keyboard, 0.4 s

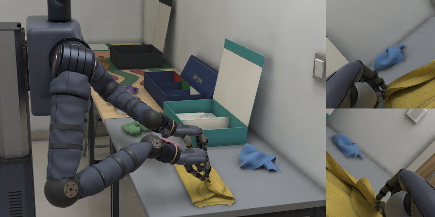R 146 694 1450, 43 89 13, 85 -45 27, 0, tips 15 41 123, 16 55 124, 6 45 63, -10 43 56, -22 42 51. L 154 716 1700, 43 90 9, -88 44 -17, 0, tips 17 -45 122, 21 -58 126, 4 -53 125, -13 -50 121, -27 -52 110. Base. Camera 1556, 1 31 95, 100 -2 0

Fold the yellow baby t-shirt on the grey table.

R> a14 f23 s3 i1 e2 l4 L> a5 f8 s1 i1 l5
